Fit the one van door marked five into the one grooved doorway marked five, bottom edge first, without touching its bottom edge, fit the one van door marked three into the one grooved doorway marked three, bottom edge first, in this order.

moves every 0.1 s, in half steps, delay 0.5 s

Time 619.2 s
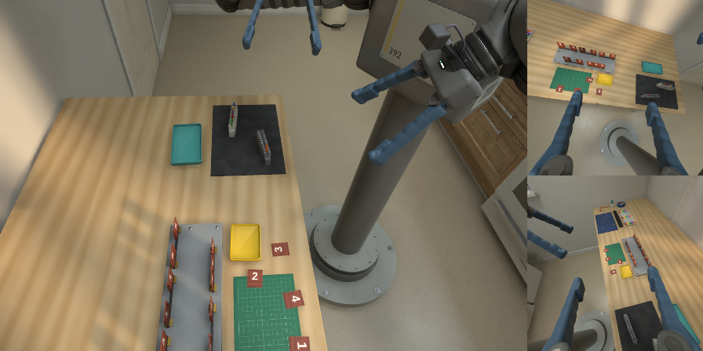C550 R510586405495562422400497504124e478601508 L545595360438578505496490599124e634585301

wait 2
L499502504500504500500
L498504513502508500500
L498508521504516497500
L496510531504522497500e496506501
L496512542505528497500e496508501
L496514552508536498500e496510501
L496514562512542500500e494518501
L496510572517546503500e492522502
L496504580522550506500e491526504
L497496588526552509500e491528504
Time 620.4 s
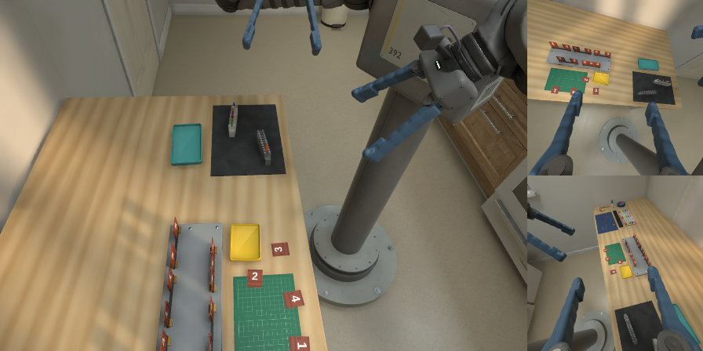C550 R511586405495562422400497504124e478601508 L545597363440579511503488599124e633586301

L498488592531554512500e489530504
L498476594538554517500e489534506
L494462593545550522500e489538506
L489448588550546527500e489540508
L481432577557538531500e489542508
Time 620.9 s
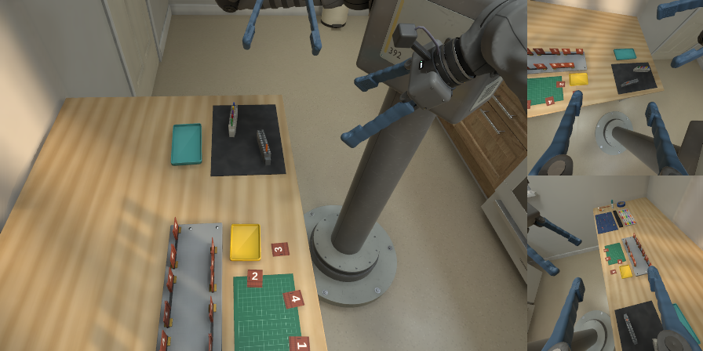C550 R511586405495562422400497504124e478601508 L544599376446577535532480593124e631589302

L469420561562528535500e490544510
L455410540566516536500e492548512
L438408516569502537500e490550512
L418410490568488535500e493552514
L400424461567474531500e493554516
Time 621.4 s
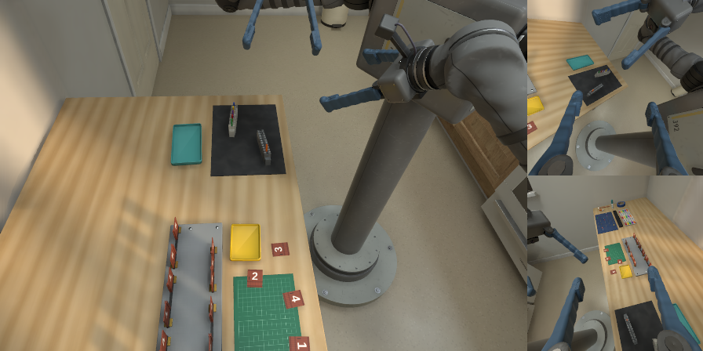C550 R511586405495562422400497504124e478601508 L542594396458556571566465566124e628595303

L382444432562460524500e493556518
L365474405556446515500e494558520
L355508384548436505500e494558522
L349548367540428494500e494556522
L351586356527424484500
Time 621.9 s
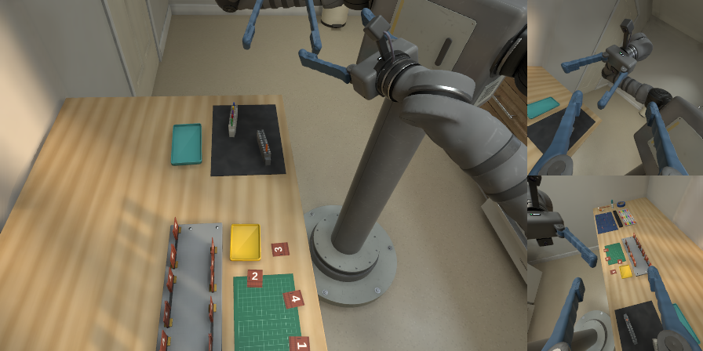C550 R511586405495562422400497504124e478601508 L532575404458507591583462541124e625604305

L360622350515422473500e493552524
L377646351503424463500e489546525
L396660358493428454500e486538523
L419666369484436448500e482534522
L442660383477444443500e478528521
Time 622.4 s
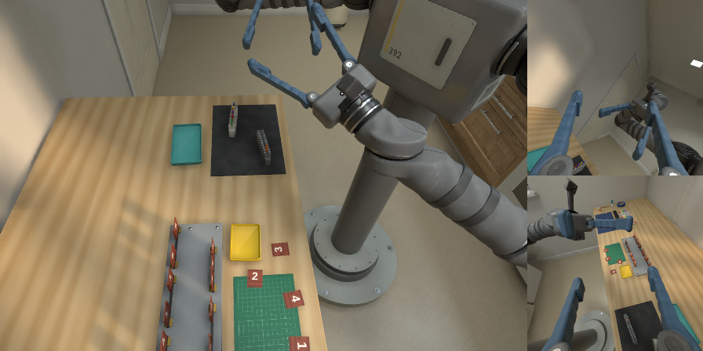C550 R510586405495562422400497504124e478601508 L505570384431470565571453553124e623614309

L466648399472456442500e475522519
L483634416470466441500e473516518
L498622431468476441500e473514518
L510612447468486441500e471510516
L520602459470494443500e473508516
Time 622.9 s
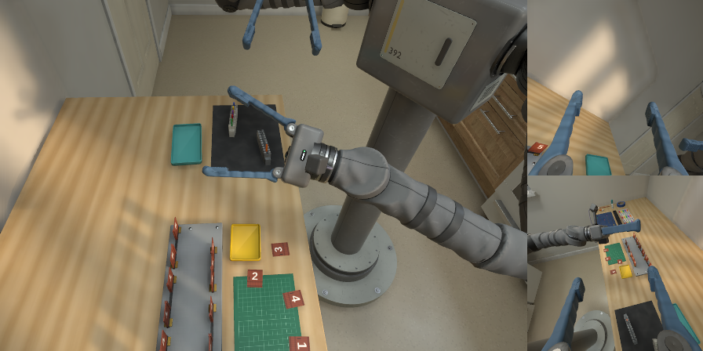C550 R510586405495562422400497504124e478601508 L479603351401494516516441579124e620625314

L529594472473502444500e472506514
L533584483475508446500e474506513
L537576493478514449500e474504513
L538566498480518453500e478504513
L539558502482520459500e480504512
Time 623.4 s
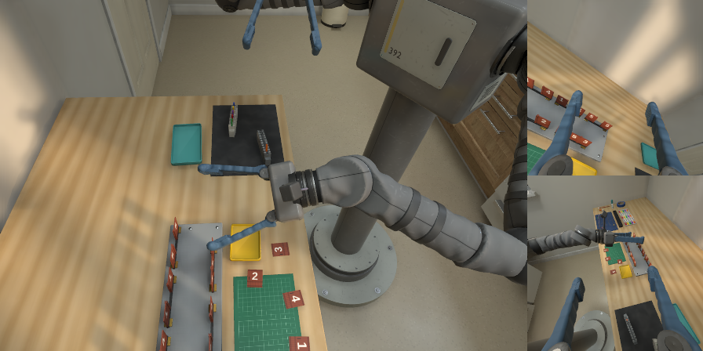C550 R511586405495562422400497504124e478601508 L477630335407535493478461590124e615628317

L538548505484520462500e482504510
L534540507487520468500e484502509
L530532508491518473500e485502507
L526526507491518477500e487500507
L522518506495514483500e491500504
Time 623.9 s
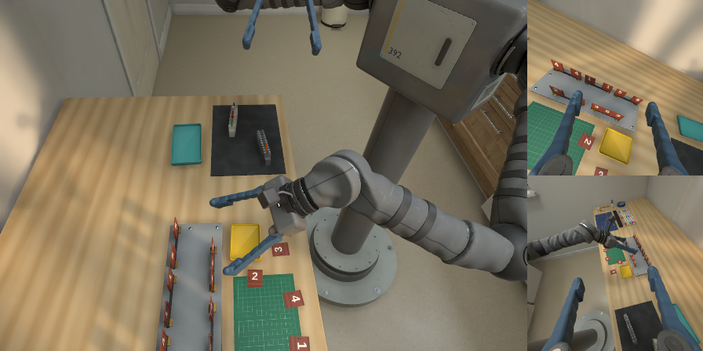C550 R510586405495562422400497504124e478601508 L484645332423563491475484596124e611629320

L515512505495510487500e493500504
L509508504498506492500e495500503
hold
L502502500500502498500
hold
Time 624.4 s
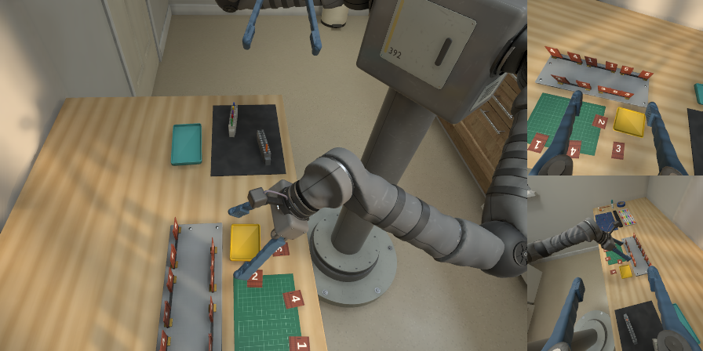C550 R510586405495562422400497504124e478601508 L491654334438578494487497599124e609630321

hold
hold
L496508501500500500460
L492518500500500500460
L484536501500500500460
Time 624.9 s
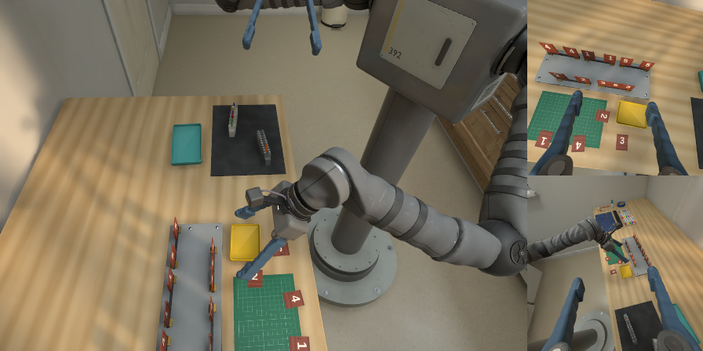C550 R511586405495562422400497504124e478601508 L493655335443582496492500600124e608630322

L477550498500500500460
L469564500500500500460
L467570498500500500460
L467570498500500500460
L471566498498500500460
L473556499498500502460
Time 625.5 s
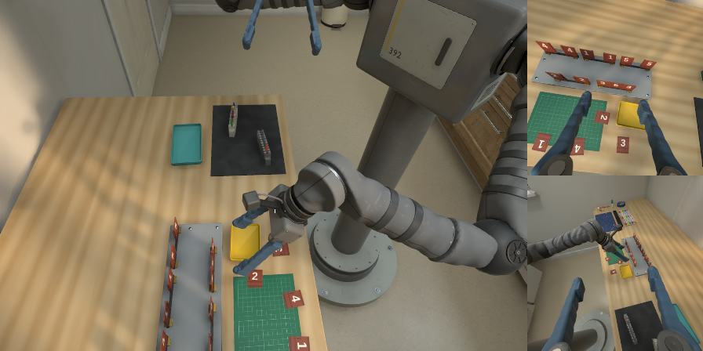C550 R511586405495562422400497504124e478601508 L491660335443582496493500600084e607632324

L477546498500500502473
L481536498
L484528499
L487520498
L488510500
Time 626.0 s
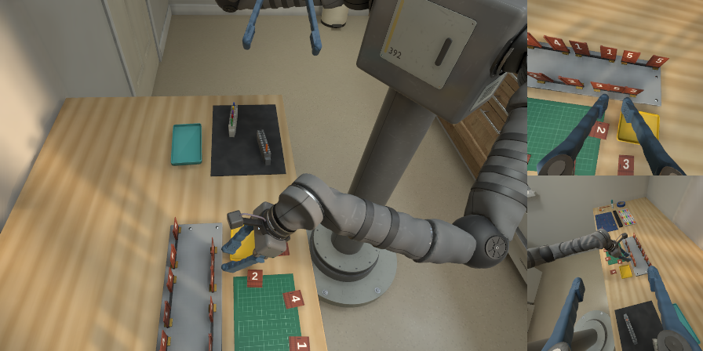C550 R510586405495562422400497504124e478601508 L484674334443582496493500600000e603636329

L490504500
L490500500
L492500500
L494500499
hold
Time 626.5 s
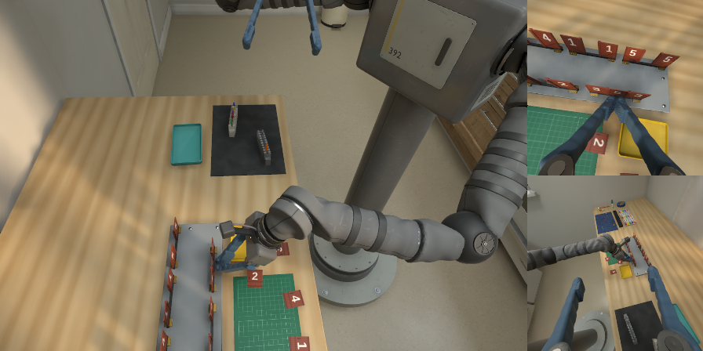C550 R511586405495562422400497504124e478601508 L481680334443582496493499600000e601637331

hold
L496498499
L494494499
L494488499
L494480499e493498504
L494474501
L492472502
L492472500
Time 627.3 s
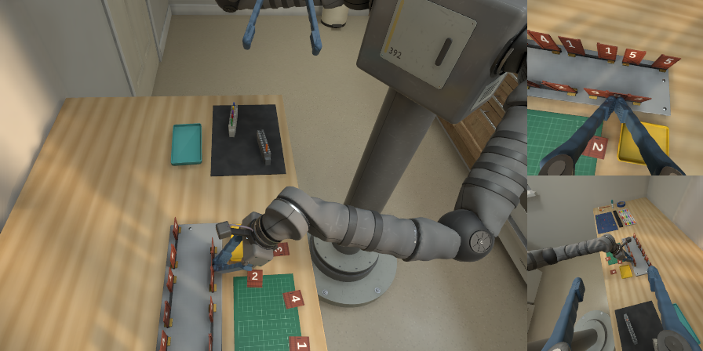C550 R511586405495562422400497504124e478601508 L479680334443582496493500600000e599636332

L494470499
L494472499
L494474499
L494476501
L496476501
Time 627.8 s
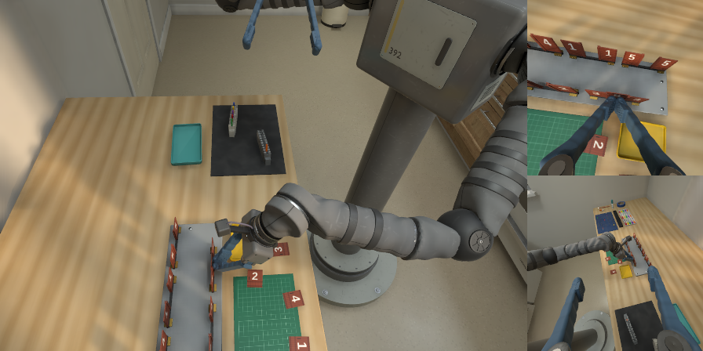C550 R511586405495562422400497504124e478601508 L479678334444582496493500600000e599636332

L496480501
hold
L496492499
hold
hold
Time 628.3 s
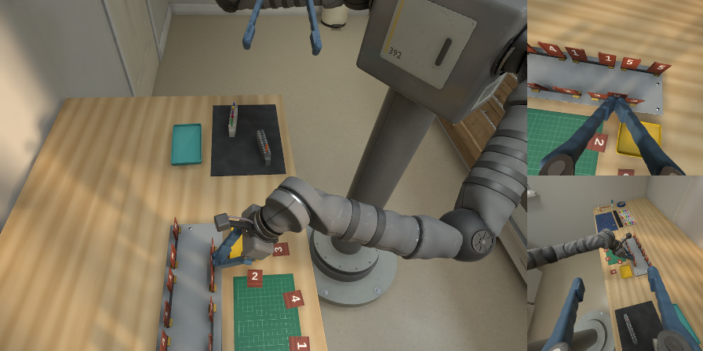C550 R511586405495562422400497504124e478601508 L479673334443582496493500600000e598634331

hold
L496492501
L496488501498500500524
hold
L496490499
L496494499
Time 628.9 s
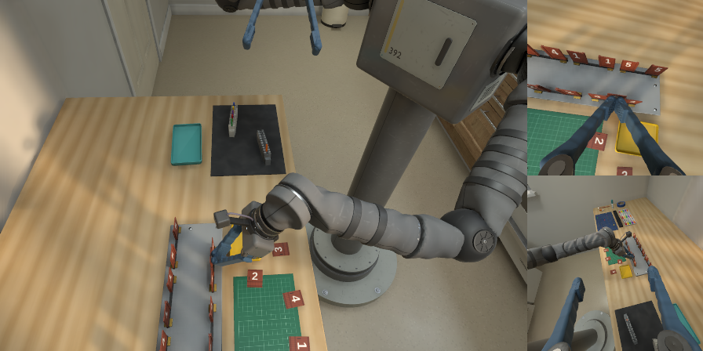C550 R511586405495562422400497504124e478601508 L479671334443582496493500600000e598633330

hold
hold
hold
L494500501
L492500502500500502503
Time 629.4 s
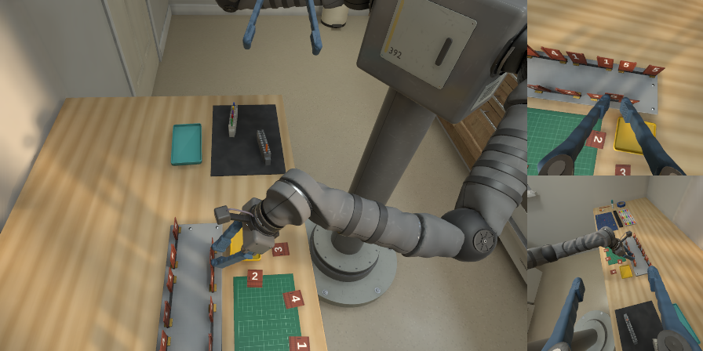C550 R511586406495562422400497504124e478601508 L479669334443582495493500600030e598633330

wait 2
L492500500
hold
L496500499500500500497
hold
L498500500500500500508
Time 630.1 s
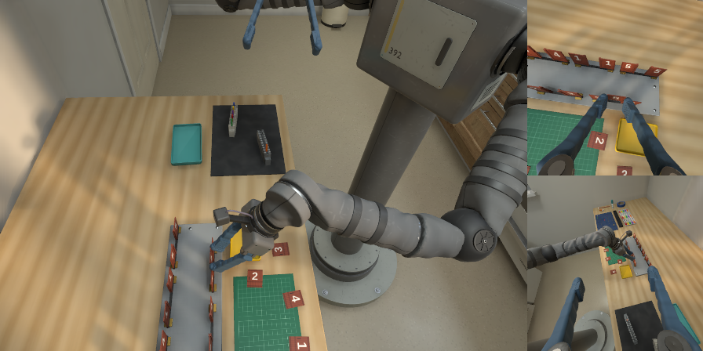C550 R511586405495562422400497504124e478601508 L479669334443582496493500600033e597633330

hold
hold
hold
hold
hold
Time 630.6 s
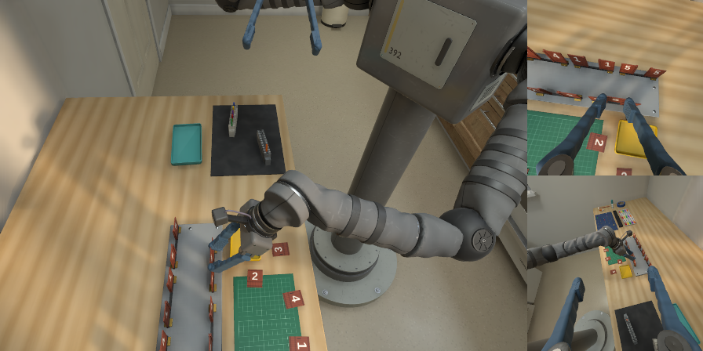C550 R511586406495562422400497504124e478601508 L478669334443582496493500600034e597633330

hold
L500500500
L500500500500500500505
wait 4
L500496500
L500492500
L500484500
L500476500
L500468500
L498462502
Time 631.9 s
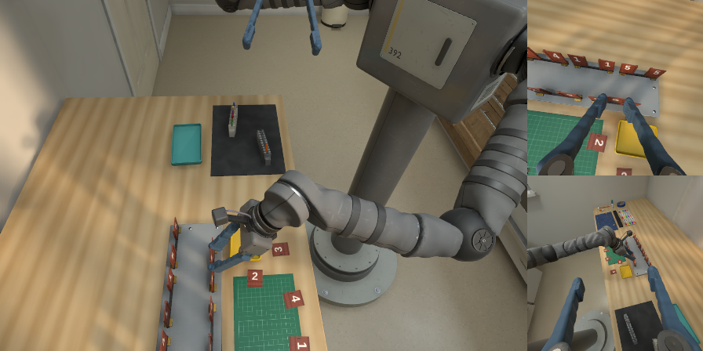C550 R511586405495562422400497504124e478601508 L478669334443582496493500600033e597633330

L489460506
L474464515
L451476530
L429484543
L412494552
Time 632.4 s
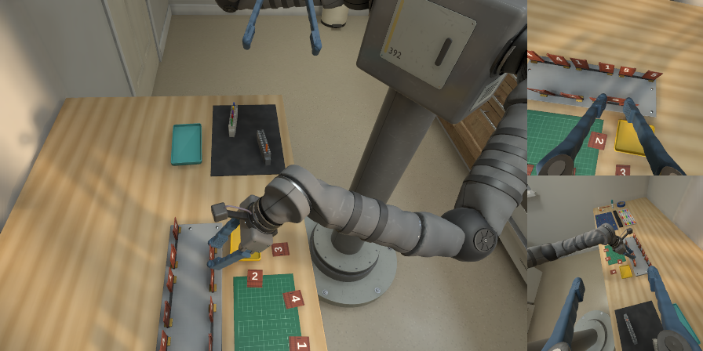C550 R510586405495562422400497504124e478601508 L478665334442582496493500600033e597631329

L407498553500498500500
L420504547
L438510537
L464516523
L482522512
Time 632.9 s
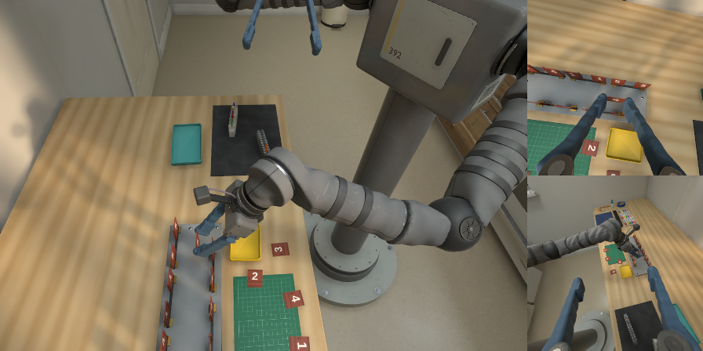C550 R511586405495562422400497504124e478601508 L469659339443582496493500600033e589627332

L493520504
L498516500
hold
hold
hold
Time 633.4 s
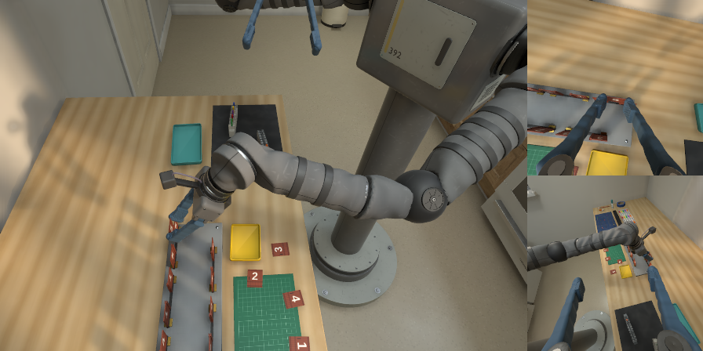C550 R510586405495562422400497504124e478601508 L455661347443582496492500600033e575621343

hold
L502504500499502504500
L502506500499502506500
L502508500
hold
L498506500
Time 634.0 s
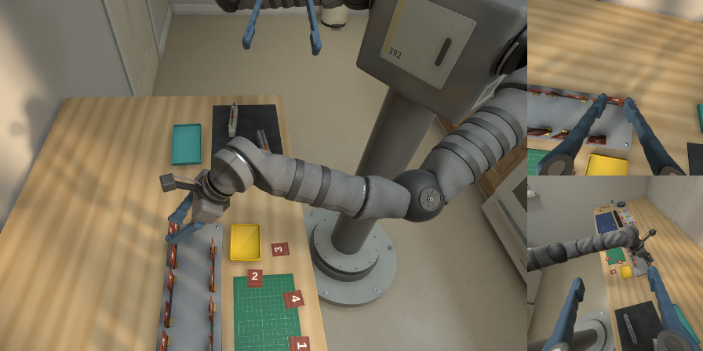C550 R510586405495562422400497504124e478601508 L455663347443582496492500600033e574622344

L500506498
L500508500
L500508500
hold
hold
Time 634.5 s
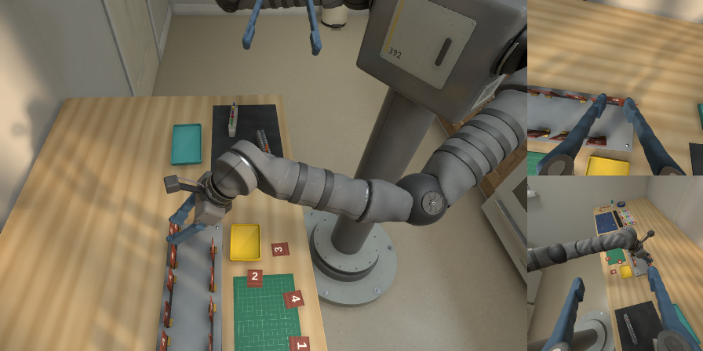C550 R510586406495562422400497504124e478601508 L455664347441580496493500600033e576624343

hold
hold
L500502500
L500506500
L500512500
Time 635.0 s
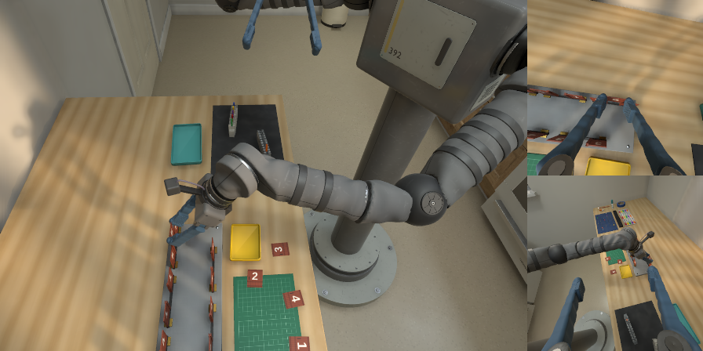C550 R511586405495562422400497504124e478601508 L455666347441580496493500600033e576624343

L500516500
L500520500
L500520500
L500516500
L500510500500500502513
L500506500
hold
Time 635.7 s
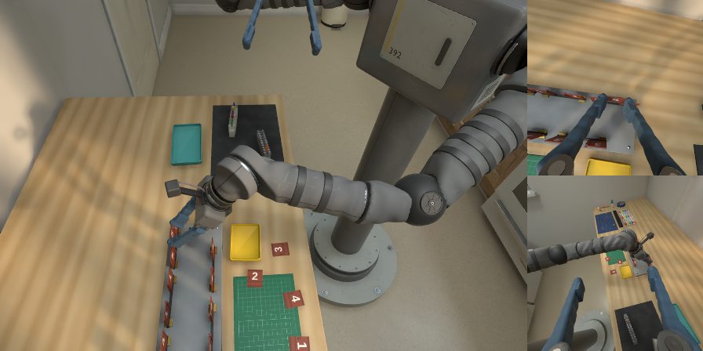C550 R511586405495562422400497504124e478601508 L455668347441580496493500600033e576625344

L500500500500500500500
L500500500
hold
hold
L502492500
